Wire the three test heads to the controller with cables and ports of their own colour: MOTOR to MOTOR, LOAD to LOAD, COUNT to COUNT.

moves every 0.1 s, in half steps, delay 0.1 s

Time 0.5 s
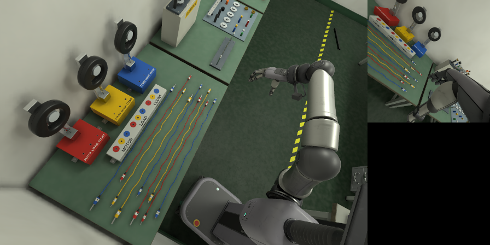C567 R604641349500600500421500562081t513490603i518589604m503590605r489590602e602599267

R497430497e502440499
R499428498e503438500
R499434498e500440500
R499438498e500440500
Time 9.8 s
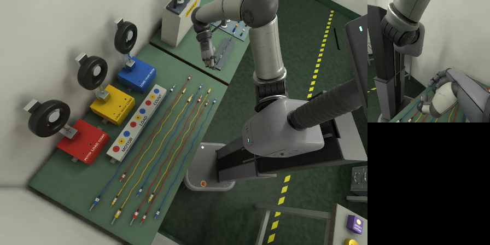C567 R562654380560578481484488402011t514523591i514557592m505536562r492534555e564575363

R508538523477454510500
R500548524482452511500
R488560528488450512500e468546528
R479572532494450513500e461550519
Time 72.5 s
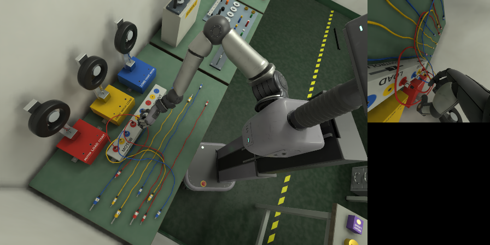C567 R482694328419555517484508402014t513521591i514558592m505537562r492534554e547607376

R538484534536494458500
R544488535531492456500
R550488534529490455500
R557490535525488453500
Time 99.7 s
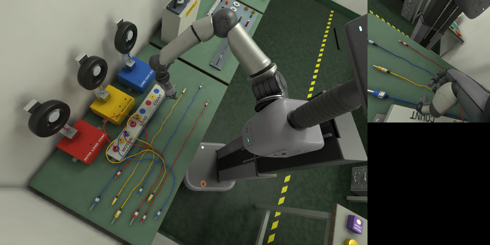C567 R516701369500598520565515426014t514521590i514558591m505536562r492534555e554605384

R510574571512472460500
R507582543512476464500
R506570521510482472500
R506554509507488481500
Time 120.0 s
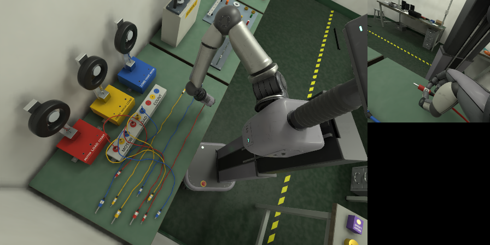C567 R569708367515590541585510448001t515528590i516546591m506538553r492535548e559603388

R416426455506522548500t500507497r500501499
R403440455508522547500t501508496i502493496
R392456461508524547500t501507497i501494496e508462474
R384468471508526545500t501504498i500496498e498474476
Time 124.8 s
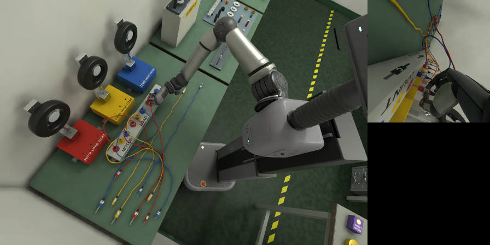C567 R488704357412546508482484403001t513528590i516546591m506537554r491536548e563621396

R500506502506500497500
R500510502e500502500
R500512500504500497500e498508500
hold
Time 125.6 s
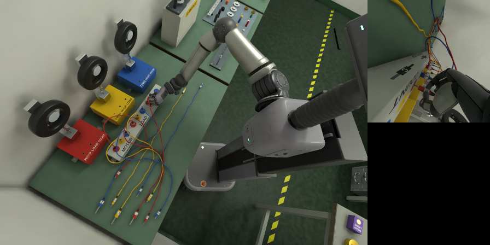C567 R488706358413548510482487402001t513528590i516546591m506537554r491536548e562622396

R502508500t502508496i502493496m500500501r500500501
R504516497t502513494i502489494
R504524499t503515492i503486491m500500499r500501500
R502530502t504517490i502483488
R500532502t505519488i504481485r500500499
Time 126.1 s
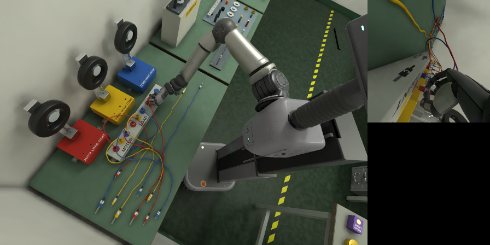C567 R488707358413548510482487402000t512529590i516546592m506537554r491536548e562623396

R502532502t506522486i505479483r500500499
R502530502t507523484i506478480
Rt508525482i506476478
R504514501
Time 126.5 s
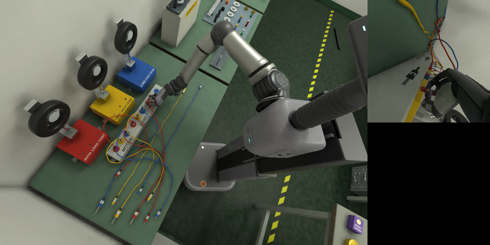C567 R488709358412546509482486403000t509531589i516546592m506537553r491536547e560625395

R504498497
R504496497
hold
hold
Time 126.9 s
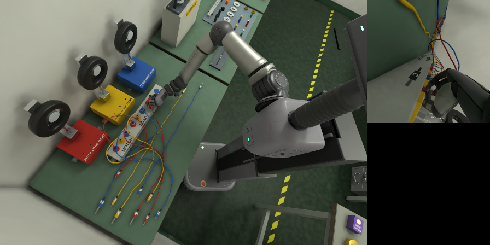C567 R488710358413548509482487403000t509531589i516546592m506537553r491536547e560625395

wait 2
Rt505514492i503486490
R502498498t499500500i500499500
Rt500499500i500501500
Rt500497500i500503500
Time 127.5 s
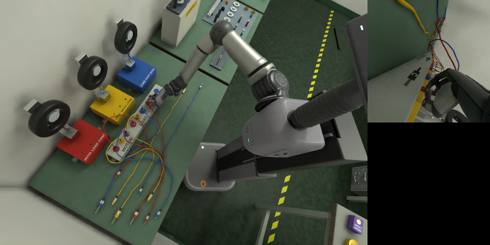C567 R488710358413548510482487403000t510531590i516547592m506537553r491536547e560625395

Rt501496499i500503499
Rt501492501i499508499m500499502r500499502
Rt503495501m500500505r500498505
Rt503498501i499504500m500499506r500498506
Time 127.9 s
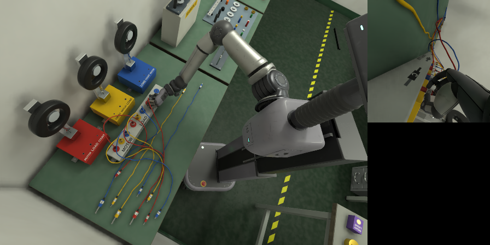C567 R488710358413548510482487402006t510526590i515551592m506537554r491536548e560625395

Rt503500500m500500505
R502496498m500500504r500500503
R508488497
R519476495t501500500m500500502r500500502
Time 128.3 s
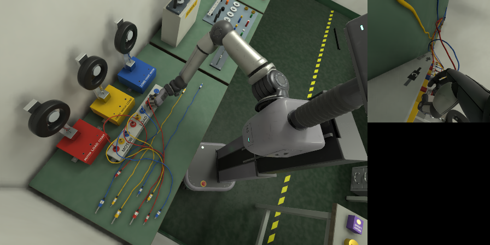C567 R488710358413548510482487402010t514523590i514556592m506537560r491534554e560625395

R529458493
R539438491
R543428493505498495500e573454537
R548428494516494485500
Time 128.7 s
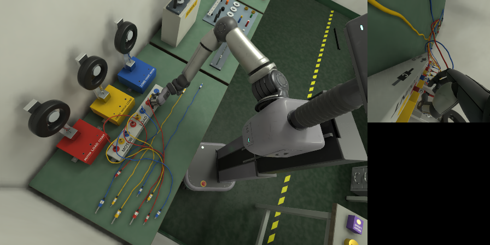C567 R491705357413548510482487402010t514523590i514556592m506536562r491534555e564621398

R546440496526490475500
R544456499533488468500
R539472502537486466500
R536480506539486465500
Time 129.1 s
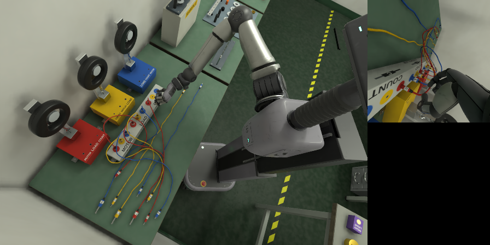C567 R499695357417555512485499401010t514523590i514556592m506536562r491534556e574611401

R532486509539486465500
R532488511539486463500
R533490513539486463500
R533490513538486461500e508468487
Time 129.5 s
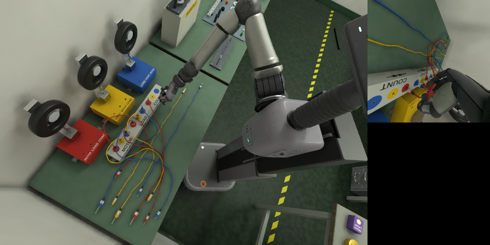C567 R504693358428567518495521402010t514523590i514556592m506536562r491534556e574598396

R531490515536486462500e512486498
R532492519536484462500
R532494523534484460500
R535494527532484458500
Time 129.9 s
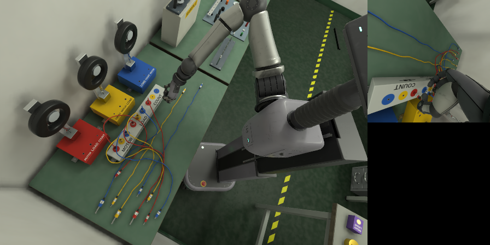C567 R509693361440576527509540409010t514523590i514556592m506536562r491534556e575594394

R535496529529482457500
R535496531527482457500
R538496532525480455500
R542496534521480454500
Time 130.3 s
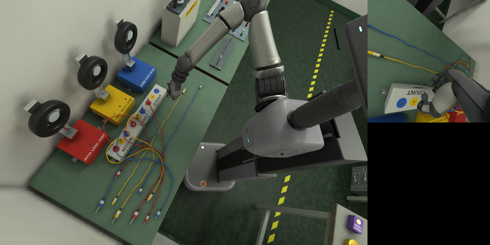C567 R515692366455582535527550418010t514523590i514556592m506536562r491534556e575594394

R544498533516478453500
R548498535510478452500
R548500533504476451500
R550502530500476451500
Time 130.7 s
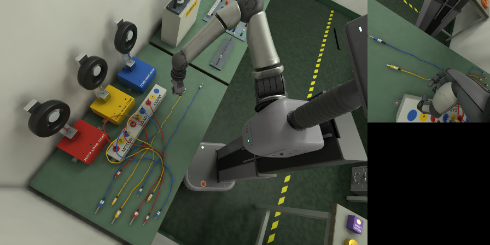C567 R522692372472587540548549427010t514523590i514556592m506536562r491534556e572595392

R545508525498478452500
R540516520498478452500
R533532513498478450500
R526548508498478450500
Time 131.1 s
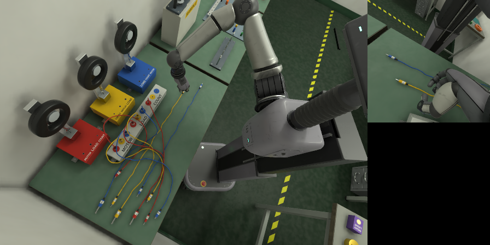C567 R530694376490592537567533434010t514523590i514556592m506536562r491534556e568598392

R519564505502478451500
R513580504506476452500
R511588504511476456500
R509590505514476461500
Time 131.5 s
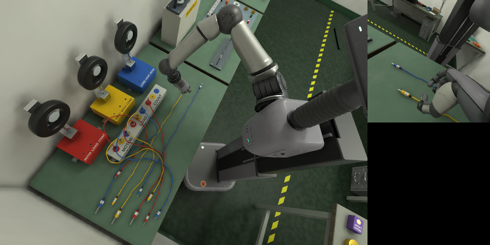C567 R534702378511592537581514443010t514523590i514556592m506536562r491534556e556606386

R507578503513480469500
R506560501511484480500
R504538501506490489500
hold
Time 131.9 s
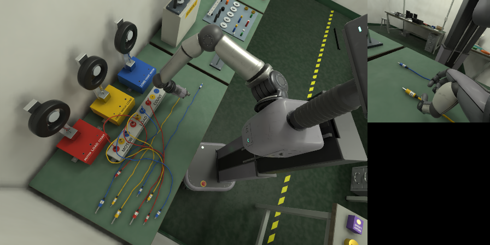C567 R535715379523586545588501453010t514523590i514556592m506536562r491534556e545619377

R502508500502498498500
hold
hold
R502498498
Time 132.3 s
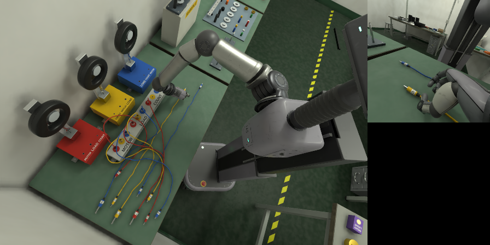C567 R535717379524585547589499455010t514523590i514556592m506536562r491534556e543621376

hold
hold
hold
R502496500
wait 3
R510512513
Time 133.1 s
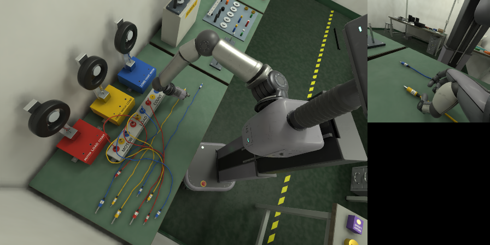C567 R536717379524585547589499455010t514523590i514556592m506536562r491534556e543621376

R518526525
R524538533502502502500
R521540531
R516536522
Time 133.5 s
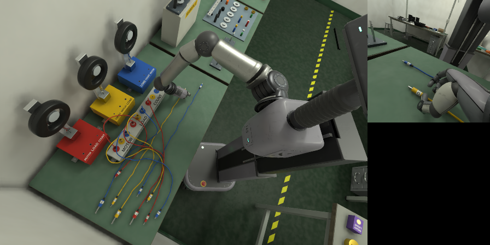C567 R538721383524585547589500455010t514523590i514556592m506536562r491534556e544623377

R512530514
R507520507
hold
hold
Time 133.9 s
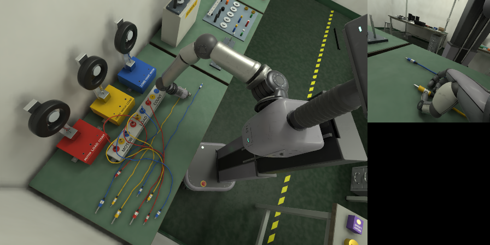C567 R540726386524585548589500454010t515523590i514555591m506536562r491534556e544627377

hold
hold
Rt500502500i500498500
R502500500t500505500i501496500
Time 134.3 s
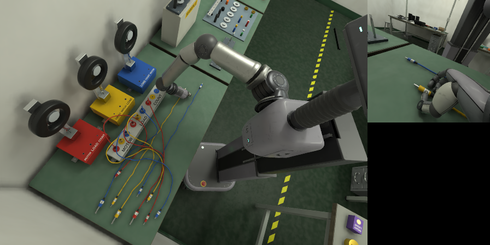C567 R540726386524585548589500454010t515523590i515555591m506536562r491534556e544627377

hold
Ri500496500
Ri500496500
Ri500496500
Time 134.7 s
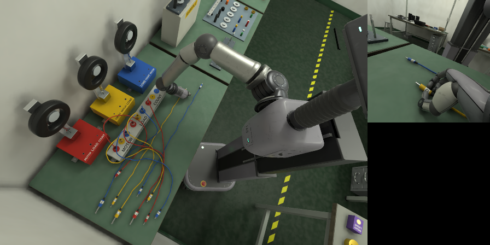C567 R540726386524585548589500454004t515527590i515551591m506536562r491534556e544627377

Rt499497500i500496500
Ri500496500
Rt499501500i500499500
Rt500506498i501497498m500500498r500500498
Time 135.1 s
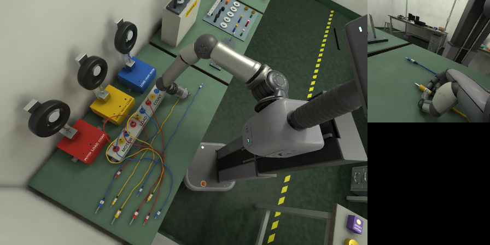C567 R540726386524585548589500454003t515526590i516547591m506536562r491534556e544627378

Rt500509497i501494496m500500497
Rt501510496i502493496r500500497
Rt500506498i501495498m500500497
Rt500503499i500497499r500500498
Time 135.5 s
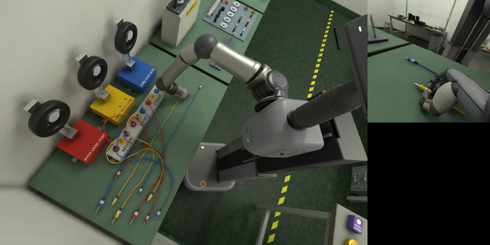C567 R540726386524585548589500454000t515529589i517546591m506537559r491534553e544627378

Rm500500497r500500498
R500496498r500500498
R500478498t501505499i501496498m500500497r500500498
R498454498498502502500t500504499r500501498e515462518
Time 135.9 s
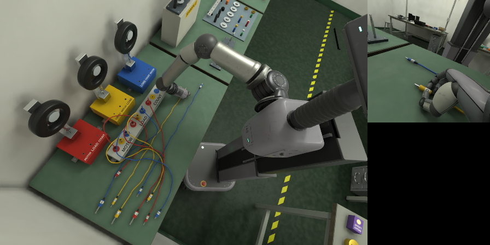C567 R540726386524585547589500454000t515529590i516547591m506537556r491534550e544627378

R493424497495506509500m500501498e532436535
R489404494491512518500r500501499e548416547
R481394493489516530500r500501499
R474392492488520538500
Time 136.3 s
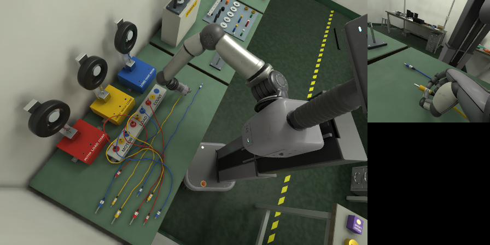C567 R538715385521587544587504451000t514529590i516547591m506538554r491535549e548619381

R470404493493522544500
R468418493499522545500
R467436495506520546500
R465450498510520547500
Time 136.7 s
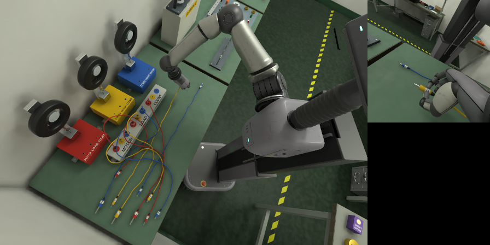C567 R533701385505592540578521442000t514529590i516547591m506538554r491536548e559605389

R464460500512520547500
R464468500512520547500
R463474498510520547500e542472511
R463480496508520549500
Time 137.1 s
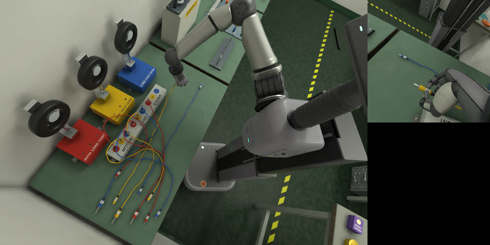C567 R527694385487588546564543436000t514529590i516547591m506538554r491536548e567598391

R461484494504518550500
R460488492500518551500
R460494490496518549500
R462496490492518550500
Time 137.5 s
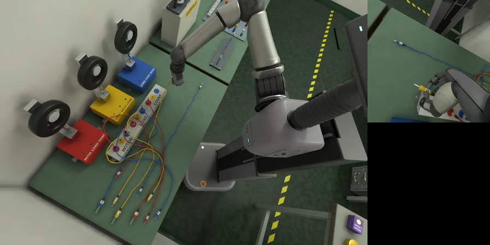C567 R520692385469581550543559432000t514529590i516547591m506538554r491536548e573594393

R462500488488516549500
R463500486484514549500
R463500482482514548500
R464498480477512546500e515500508
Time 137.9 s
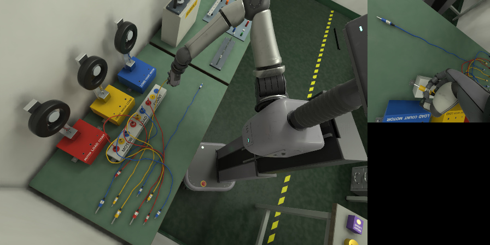C567 R513692383453574549521563425000t514529590i516547591m506538554r491536548e576592393

R466498477473512545500t502504499i500497499e511502506
R468498477471510543500e514510512
R472496476466508540500e530532532
R475492474464506538500e551562552
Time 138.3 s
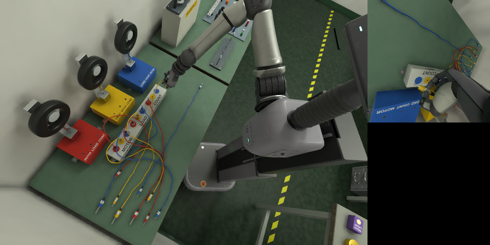C567 R507692380439567543501555416000t515529590i516547592m506538554r491536548e578592394

R477486471461504535500e558568555
R479482471459502533500e547554541
R481478471457500532500e519524517
R481476469456500530500e505508505
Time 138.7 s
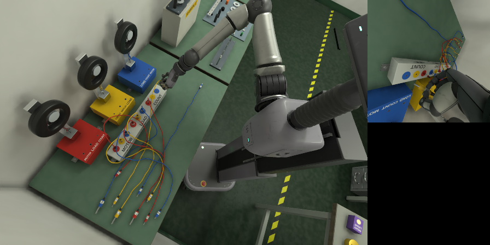C567 R503690376428562531490535407000t515529590i516547592m506538554r491536548e585601401

R479474469456500530500e501514506
R474476468459502531500e504534513
R466482467462504531500e514564526
R461488470470506529500e519592531
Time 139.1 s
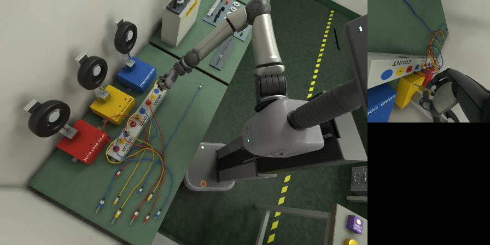C567 R500686371419556517487511402000t515529590i516547592m506538554r491536548e586604403

R459492474480508524500
R469494483488508516500
R480496491
hold
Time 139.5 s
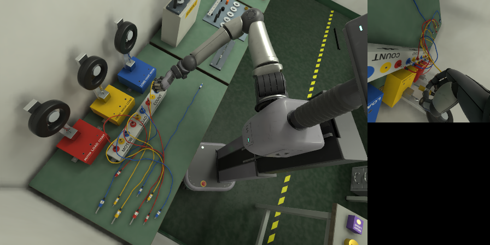C567 R494685367413547515482498402000t515529590i516547592m506538554r491536548e589617407

hold
R500498498500500502500
R500500498
hold
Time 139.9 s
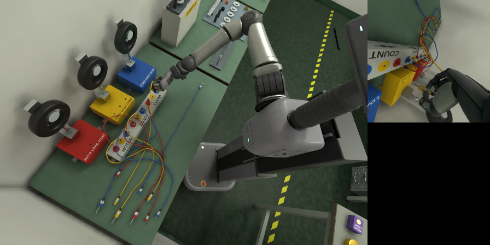C567 R493684367413546515482497402000t515529590i516547592m506538554r491536548e589619408

hold
hold
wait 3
R499500496
hold
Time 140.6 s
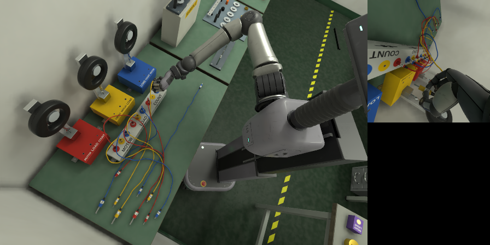C567 R493685367413546515482497402000t515529590i516547592m506538554r491536548e589620408

hold
hold
hold
R502520498498500500500
R502544498494500501500
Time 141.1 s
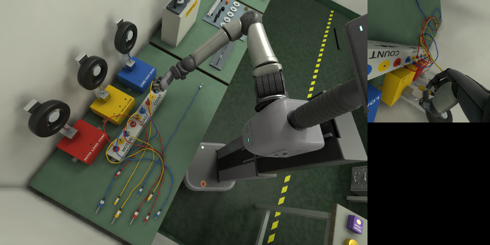C567 R493685367413546515482497402000t515529590i516547592m506538554r491536548e589620408

R502566498492500501500
R502578498492500501500
R502574498494500501500
R504566497496500501500
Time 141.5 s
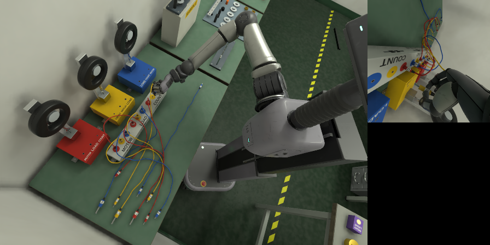C567 R493693367412546514482494402000t515529590i516547592m506538554r491536548e583620406

R504554497
R504542497
R502526498
R502514498
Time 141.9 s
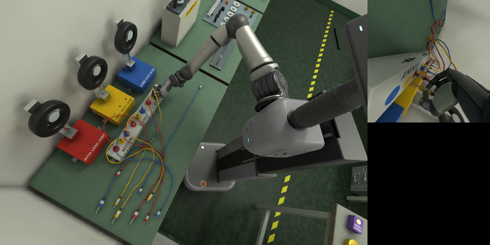C567 R493702367412546513482492402000t515529590i516547592m506538554r491536548e575623404

hold
hold
hold
hold
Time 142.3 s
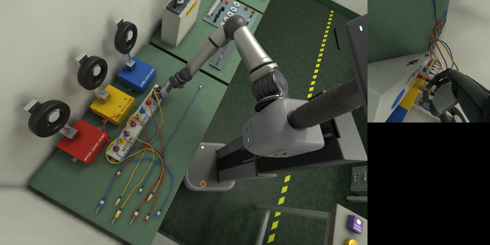C567 R493704367412546513482492402000t515529590i516547592m506538554r491536548e574623403

hold
R500502500
R500506500500498498500
R500510500
